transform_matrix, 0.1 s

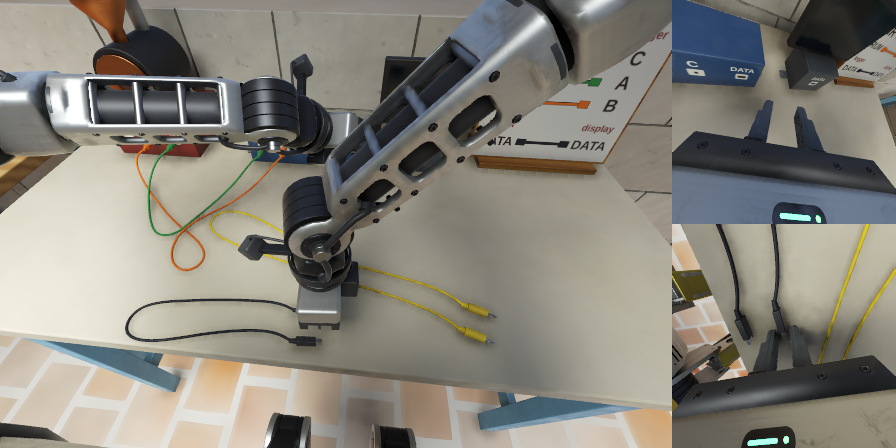R 283 41 13, 0 0 -100, 100 7 0, 18. L 542 20 126, 66 -43 -62, -32 -90 28, 31. Base. Head 5 50. Camera 117 7 414, 64 6 -77, 10 -100 0
right matrix: -0.070 0.998 0.001 0.283 0.998 0.070 0.000 0.041 0.000 0.001 -1.000 0.013; gripper: 0.018
left matrix: 0.681 -0.323 0.657 0.542 -0.017 -0.904 -0.427 0.020 0.732 0.280 -0.621 0.126; gripper: 0.031
base: 0.000 0.000 0.000
head: 0.095 0.872

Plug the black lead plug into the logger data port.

right matrix: -0.071 0.997 0.001 0.283 0.997 0.071 0.000 0.038 0.000 0.001 -1.000 0.013
left matrix: 0.681 -0.323 0.657 0.542 -0.017 -0.904 -0.427 0.020 0.732 0.280 -0.621 0.127
